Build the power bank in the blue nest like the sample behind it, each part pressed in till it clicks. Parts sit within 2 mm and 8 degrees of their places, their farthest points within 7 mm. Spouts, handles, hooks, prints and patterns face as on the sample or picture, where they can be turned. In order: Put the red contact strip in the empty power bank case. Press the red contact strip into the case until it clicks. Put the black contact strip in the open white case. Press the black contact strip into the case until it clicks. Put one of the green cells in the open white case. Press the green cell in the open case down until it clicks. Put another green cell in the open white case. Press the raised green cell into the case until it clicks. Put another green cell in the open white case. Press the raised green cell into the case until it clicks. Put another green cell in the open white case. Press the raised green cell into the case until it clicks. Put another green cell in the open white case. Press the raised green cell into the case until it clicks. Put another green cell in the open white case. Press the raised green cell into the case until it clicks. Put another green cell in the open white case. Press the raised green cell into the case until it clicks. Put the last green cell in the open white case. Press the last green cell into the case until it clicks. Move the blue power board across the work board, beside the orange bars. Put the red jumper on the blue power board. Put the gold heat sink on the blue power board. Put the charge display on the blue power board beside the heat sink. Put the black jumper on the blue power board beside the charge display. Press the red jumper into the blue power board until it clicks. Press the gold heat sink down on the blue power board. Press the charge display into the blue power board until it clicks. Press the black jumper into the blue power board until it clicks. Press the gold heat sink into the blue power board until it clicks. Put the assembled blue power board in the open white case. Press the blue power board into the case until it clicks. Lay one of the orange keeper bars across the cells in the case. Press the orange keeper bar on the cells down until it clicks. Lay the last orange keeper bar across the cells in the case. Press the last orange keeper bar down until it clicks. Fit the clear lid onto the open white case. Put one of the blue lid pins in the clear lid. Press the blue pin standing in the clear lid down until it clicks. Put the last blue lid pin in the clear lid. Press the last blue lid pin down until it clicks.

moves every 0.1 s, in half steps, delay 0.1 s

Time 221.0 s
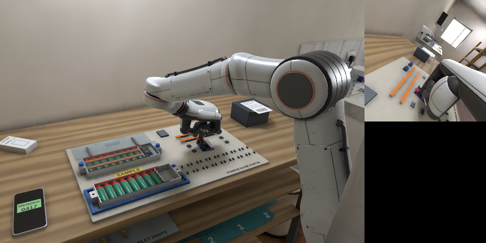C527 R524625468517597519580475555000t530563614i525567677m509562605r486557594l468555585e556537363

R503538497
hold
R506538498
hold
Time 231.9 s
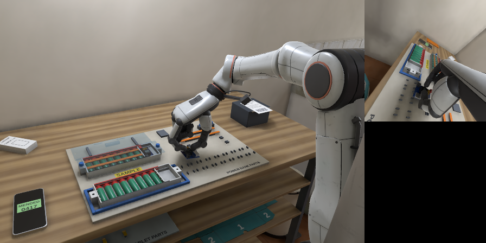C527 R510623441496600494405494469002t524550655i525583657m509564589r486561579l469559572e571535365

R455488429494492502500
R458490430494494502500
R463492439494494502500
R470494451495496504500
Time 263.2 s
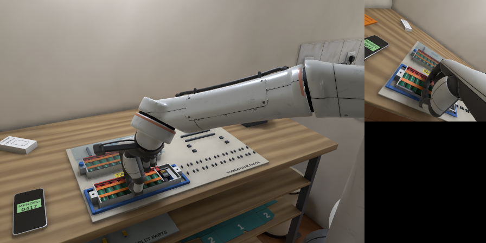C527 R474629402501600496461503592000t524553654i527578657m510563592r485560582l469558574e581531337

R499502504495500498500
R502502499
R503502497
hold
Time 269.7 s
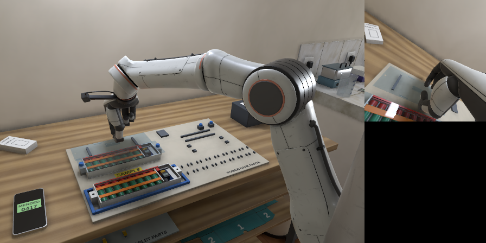C527 R450625461501600499462501592005t525548655i525586656m509562605r486557594l469556585e545542367

R492510495
R489514493
R491514493
R494514496
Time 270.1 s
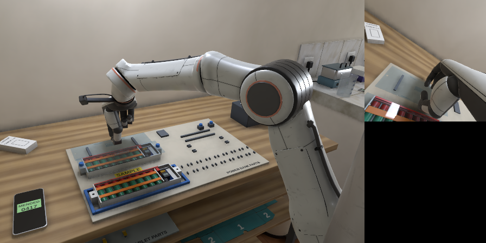C527 R449627460500600499462501592005t525548655i525586656m509562605r486557594l469556585e544543367

R499514498
hold
hold
hold
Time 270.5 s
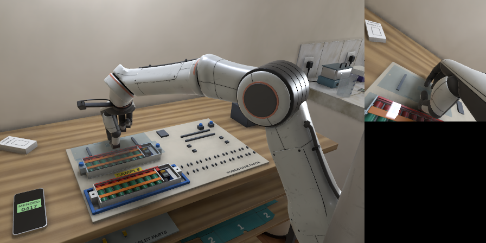C527 R448630460500600499462501592005t525548655i525586656m509562605r486557594l469556585e543543367

Rt500505500i501495500
R502500499
Rt500504500i501495500
Rt500503500i500495500
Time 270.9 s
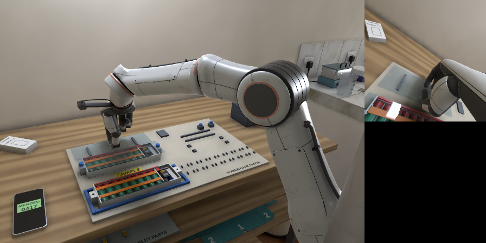C527 R448630460500600499462501592000t525552655i526581657m509562605r486557594l469556585e543543367

Rt500498500i500495500
Rt500500499i500498499
Rt501506496i501495496m500500497r500500497l501500497
Rt501511495i501492495m500500495r500500496l501501496
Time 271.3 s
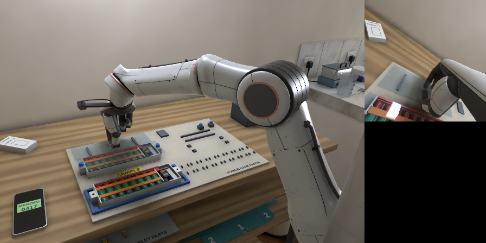C527 R448630460500600499462501592000t525551655i526579657m509562605r486557594l469556584e543543367

Rt501511495i502491495r500500496
Rt501512495i502490495m500500495r500500496l501501496
Ri502489494m500500496r500500496
Rm500500496r500500496l501501497
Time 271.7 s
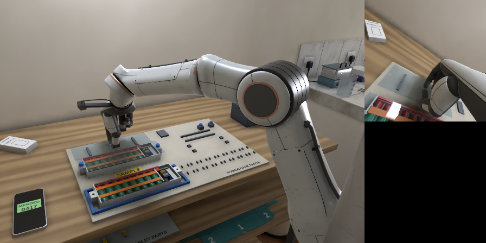C527 R448630460500600499462501592000t524552655i526579657m509562597r486557588l470557578e543543367

Rm500500496r499501496l500501497
R504496499m500500496r499501496l500501497
R504492499m500500496r500501496l500501497
R503480497m500501496r500501497l500501497
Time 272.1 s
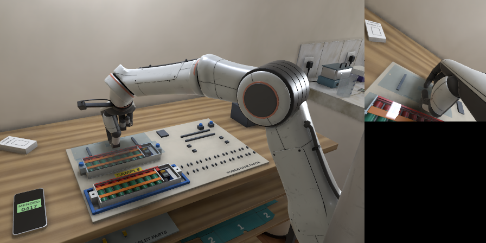C527 R448630460500600499462501592000t524552655i526579657m510562592r486558583l470558575e543543367

R504464494
R513456478m500501498r499502498
R528460454
R541468430
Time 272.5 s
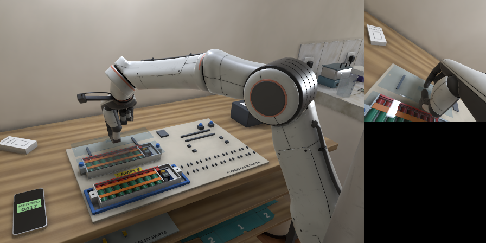C527 R451622455500600500462500592000t524552655i526579657m510564589r486560580l469559573e548540363

R547476419
R547484417
R549490417
R550492416
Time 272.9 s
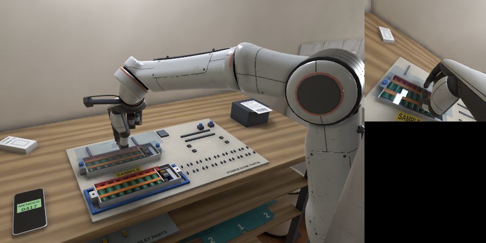C527 R459619439499600500462499592000t524552655i526579657m510564589r486560580l469559573e558534353

R550496416
R548500415
R548504415
R545508424
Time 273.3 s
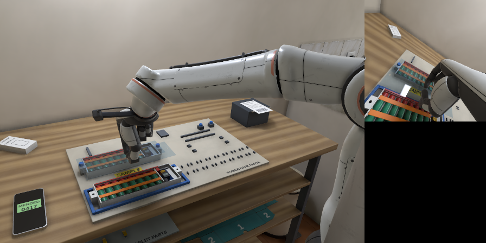C527 R470618421499600501462499592000t524552655i526579657m510564589r486560580l469559573e573531342

R539514437
R527518456
R513518478
R504514494
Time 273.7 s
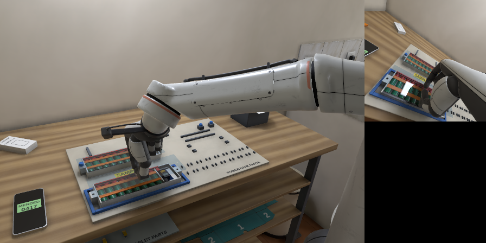C527 R477622409500600501462499592000t524552655i526579657m510564589r486560580l469559573e584531336

R502506499
hold
R502498499
hold
R502502499
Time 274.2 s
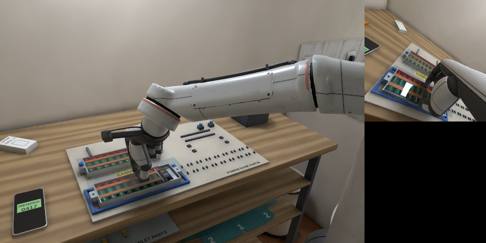C527 R477623409500600500462501592000t524552655i526579657m510564589r486560580l469559573e583531336

R503508501
R503510501
R502508499
R502504499
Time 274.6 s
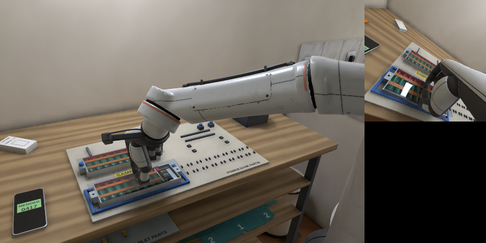C527 R477625409501600499462501592000t524552655i526579657m510564589r486560580l469559573e583531336

R504502499
R505502496
hold
hold
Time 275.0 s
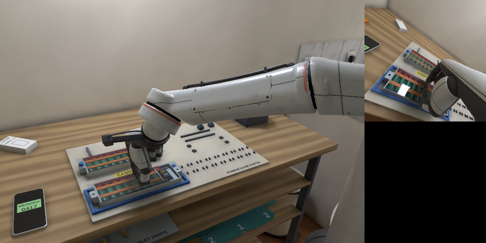C527 R477625408500600500462500592000t524552655i526580657m510564589r486560580l469559573e583531336

R503502501
R501502502
R501502502
R501502502
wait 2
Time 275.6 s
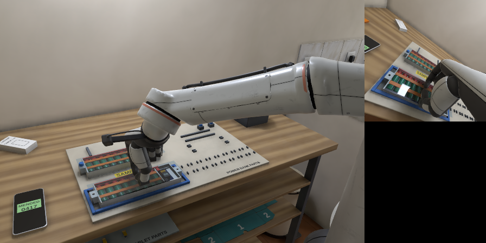C527 R477625409500600500462501592000t524552655i526579657m510564589r486560580l469559573e583531336

R503508501t503518491i504483490m500500501r500501500
R503514501t504525486i505477485
R501518502i503477485
R501524502r500501499
R505528502m500500499
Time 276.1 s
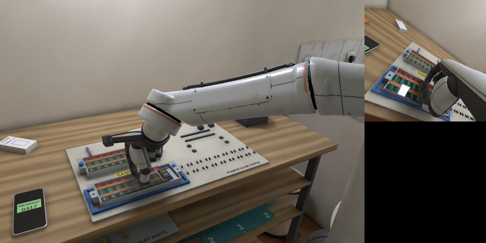C527 R477626409500600500462500592000t523552654i527579657m509564590r486560580l469559573e583531336

R505530502
R507524502
R506514500
R506506500
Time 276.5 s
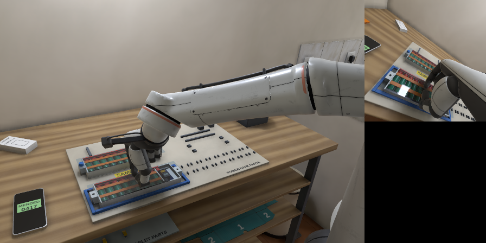C527 R476626409500600500462500592000t522551654i526579656m510564589r486561580l469559572e583531336

R508498499
R508494499
R507492502
R507492502t506526485i505476483
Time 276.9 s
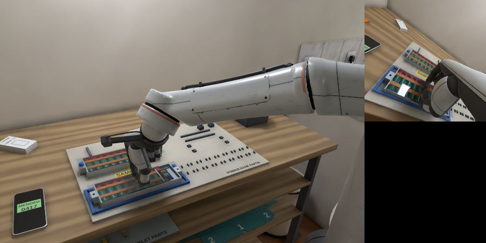C527 R477625408501600499462501592000t522552655i526579657m510564589r486561580l469559572e583531336

hold
hold
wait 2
R505498502t504519489i503481488
Rt501507497i501493497
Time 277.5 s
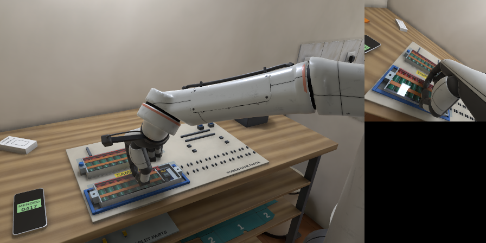C527 R477625408501600499462501592000t523553655i527579657m510564589r486561580l469559572e583531336

R505496502t500499500i500501500
hold
Rt500498500i500503500
Rt500496500i500505500m500500502r500499501l500499501
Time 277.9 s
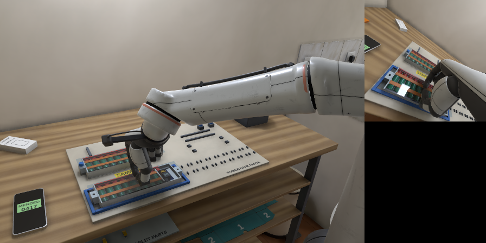C527 R477625409501600500462501592000t523552655i527580657m510564589r486561580l469559572e583531336

Rt501496500i499505500m500499508r500496504l500498505
Ri499503499m500499508r500497509l500498504
Ri499501499m499500509l501498508
Rm499500508r500500504
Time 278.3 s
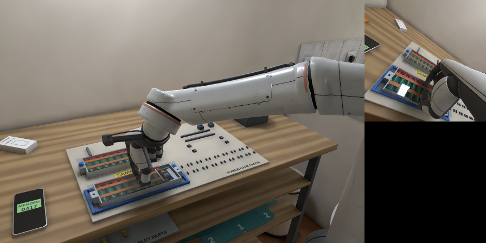C527 R477625409500600500462501592004t524548655i526585657m510563596r486557585l469557576e583531336

Rt501500500m500500503r500500503l501499505
Rm500500503r500500503
Rm500500503r500500503l501500502
Rt500501500r500500503
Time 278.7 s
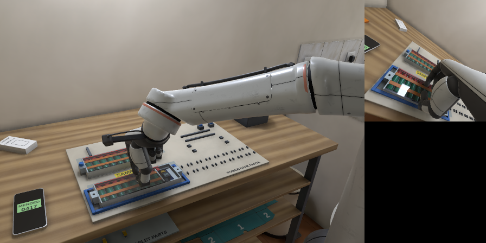C527 R477625409500600500462501592005t524548655i526585657m509562602r486557591l470555583e583531336

Rm500500502l500500501
hold
hold
hold
R503500501
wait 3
R502490499
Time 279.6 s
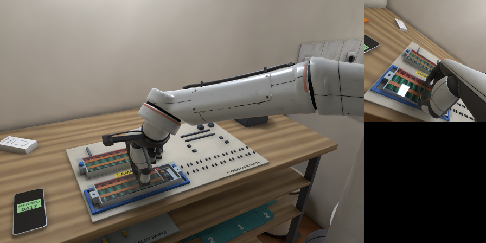C527 R477625409500600500462501592004t524549655i526585657m509562605r486557593l469555584e583531336

R503484503t500499500i500501500
R514484521
R526492544
R540494569
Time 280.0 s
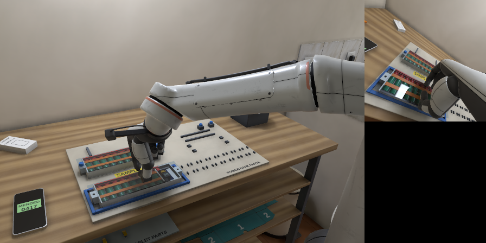C527 R479623412501600500462501592005t524548655i526586657m509562606r486557593l469555584e584531336

R548492587
R554490597
R558492602
R558492602
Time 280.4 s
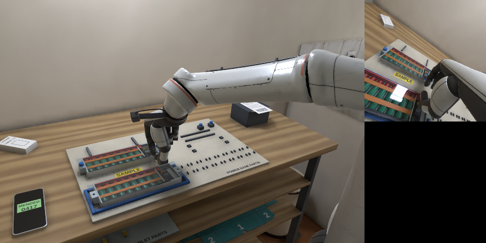C527 R489621431500600498462502592005t524548655i526586657m509562606r486557593l469555584e582531336

R558492600
R558494602
R558494602
R558494602
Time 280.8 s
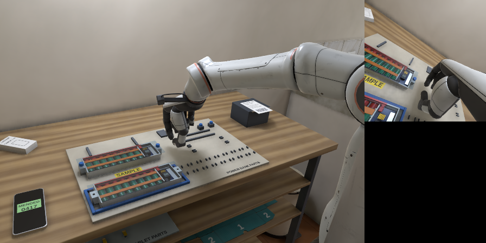C527 R502620454500600498461502592005t524548655i526586657m509562606r486557593l469555584e576531342

R558496602
R558498600
R558500602
R558502600
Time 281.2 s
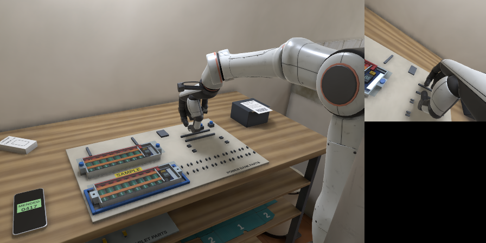C527 R516620479500600498461502592005t524548655i526586657m509562606r486557593l469555584e571533358

R556504597
R550508586
R540512569
R524514542
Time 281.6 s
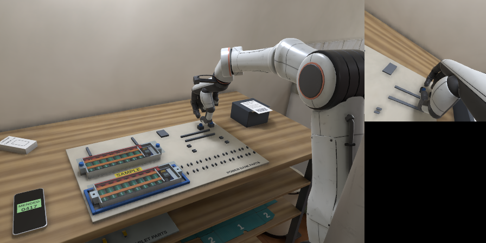C527 R526622498500600498461502592005t524548655i526586657m509562606r486557593l469555584e570538372

R512514521
hold
R500500500
hold
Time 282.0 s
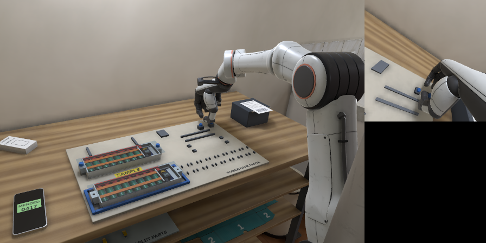C527 R528624501500600499462501592005t524548655i526586657m509562606r486557593l469555584e569539375

hold
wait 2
R499498496
hold
hold
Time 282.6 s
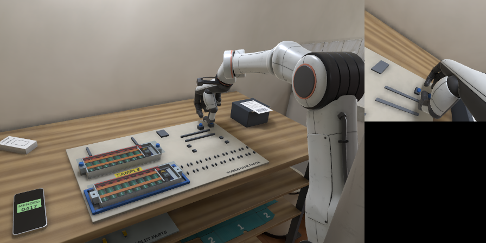C527 R527624501500600499462501592005t524548655i526586657m509562606r486557593l469555584e569539374

hold
R496504495
R492512495
R489514493
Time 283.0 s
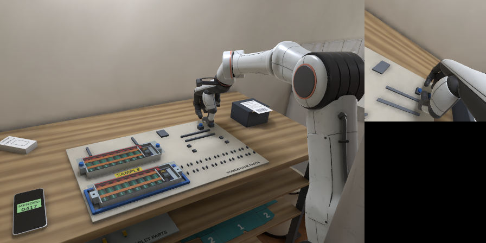C527 R527625500500600499462501592005t524548655i526586657m509562606r486557593l469555584e569539374

R490512495
R494512496
R499514498
R501510497
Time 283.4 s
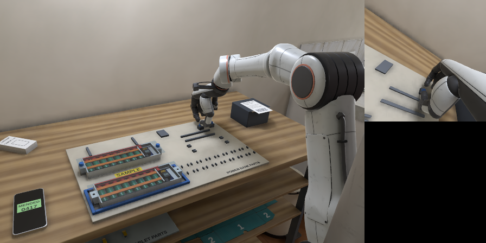C527 R525628500500600499462501592005t524548655i526586657m509562606r486557593l469555584e569539375

R501502497
hold
Rt500503500i500497500
Rt500505500i500495500
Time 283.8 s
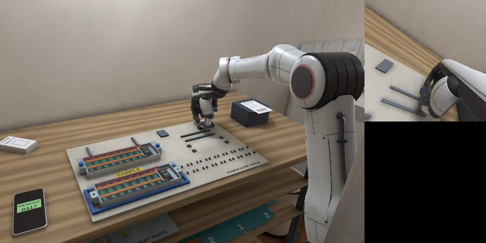C527 R525629500500600499462501592004t524548655i526586657m509562606r486557593l469555584e568539375

R502500499t500505500i500495500
Rt500504500i500495500
Rt500503500i501495500
Rt500499499i500498499
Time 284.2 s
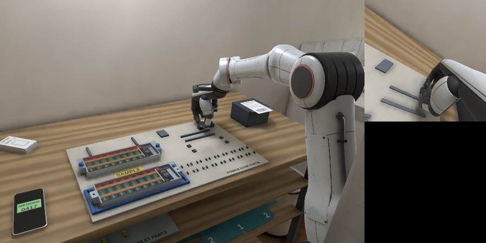C527 R525629500500600499462501592000t524553655i526581657m509562605r486557593l469555584e568539375

Rt501503497i501496497m500500497r500500498l501500498
Rt501506496i501494496m500499495r500500496l501501496
Rt501507496r500500496
Rt501508496i501493496m500500495r500500496l501501496
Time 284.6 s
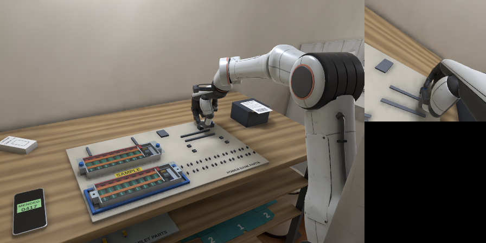C527 R525629500500600499462501592000t524552655i526580657m509562602r486557590l470556581e568539375

Rm500500495r500500496l501501497
Rm500500496r500501496l501501497
Rm500500496r500501496l500501497
R499496498m500500496r499501496l500500497
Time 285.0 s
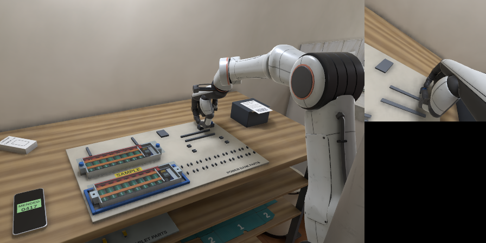C527 R525629500500600499462501592000t524552655i526580657m509562596r486558586l470557577e568539375

R499492498m500500496r499501496l500501497
R501488497m500501496r499501497l500501497
R502484499
R502480499m500502498r500502498l500501498
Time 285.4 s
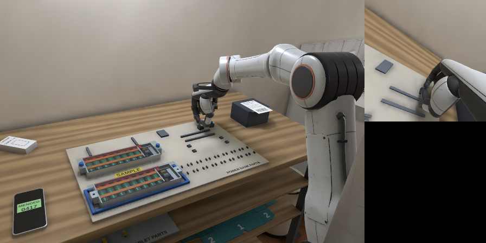C527 R525628500500600499462501592000t524552655i526580657m509562591r486559581l469559573e569539374

R502478499
R501478497
R501474497
R501474496
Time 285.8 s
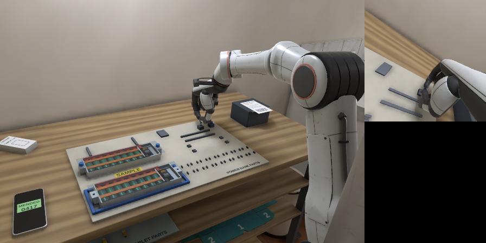C527 R525623500500600499462501592000t524552655i526580657m509564589r486560580l469560572e569539373

R496480476
R487490452
R479492425
R477492406
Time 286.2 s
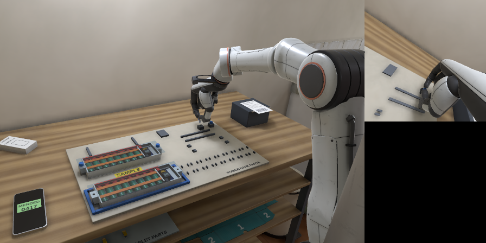C527 R522620490500600500462500592000t524552655i526580657m509564589r486560580l469560572e570535365

R474492392
R471494389
R471494389
R470496388
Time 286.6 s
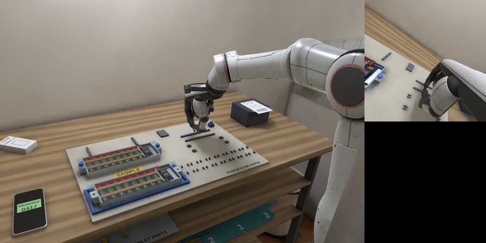C527 R516619469500600501462499592000t524552655i526580657m509564589r486560580l469560572e573532350

R472496387
R471498385
R470500388
R469502390
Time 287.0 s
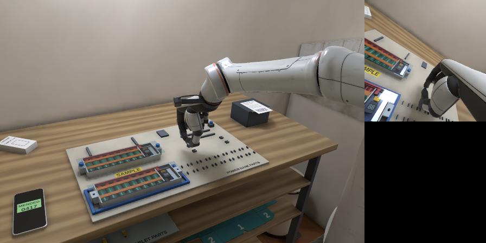C527 R509619442500600501462499593000t524552655i526580657m509564589r486560580l469560572e584531330

R475506407
R481510424
R488514449
R492512473
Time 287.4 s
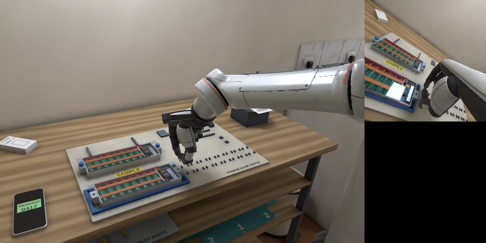C527 R505621425500600501462499593000t524552655i526580657m509564589r486560580l469560572e593533324

R497508491
hold
hold
hold
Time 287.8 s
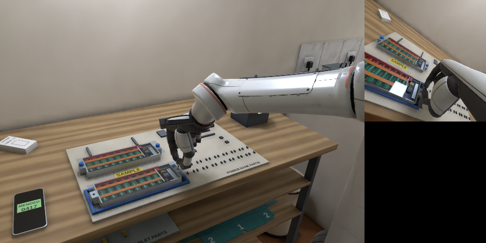C527 R504622424500600500462500592000t524552655i526580657m509564589r486560580l469560572e593533324

hold
hold
R503500501
hold
hold
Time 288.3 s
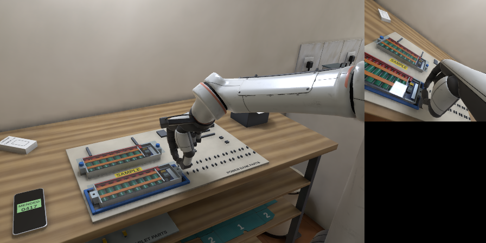C527 R504622424500600499462501592000t524552655i526580657m509564589r486560580l469560572e592533324

hold
R500502500
R497504499
R499506498
R500504500
R501504502
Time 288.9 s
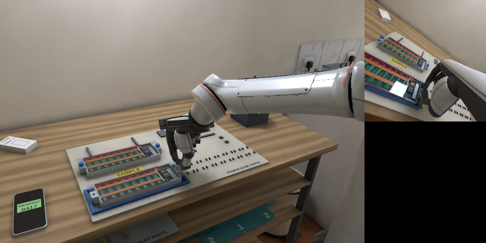C527 R504623424500600499462501592000t524552655i526580657m509564589r486560580l469560572e592533325

hold
R502502499
R503502497
R502502499
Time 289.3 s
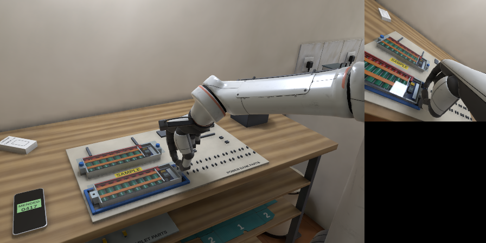C527 R504623424500600499462501592000t524552654i526580657m509564589r486560580l469560572e592533325

hold
hold
R502500499
hold
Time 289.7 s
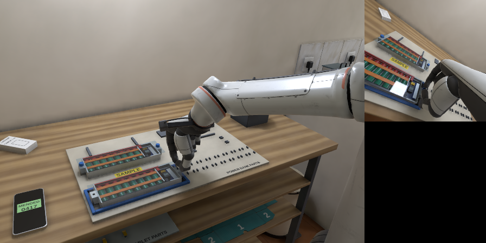C527 R504624424500600499462501592000t524552654i526580656m509564589r486560580l469560572e592533325

hold
R502502499t502512495i502489495m500500501l500500501
R502504499501500502500t502516492i503485492
R502508499
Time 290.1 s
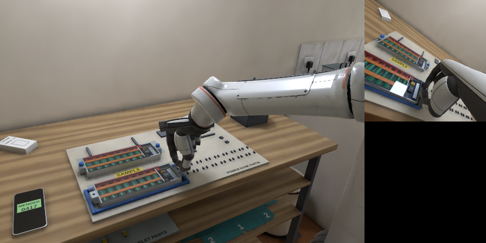C527 R504624424500600500462500592000t525552654i526580656m509564590r486560580l469560572e592533325

R502510499m500500499l501500500
R502514499r500501499
R502516499
hold
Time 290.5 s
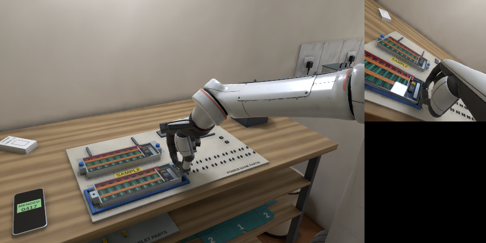C527 R504625424499600500462500592000t524552654i526580656m509564589r486561579l469560572e592533325

hold
R502504499t501508497i501492496
R502500499t500500501i500499500
R502498499t500499500i500501500
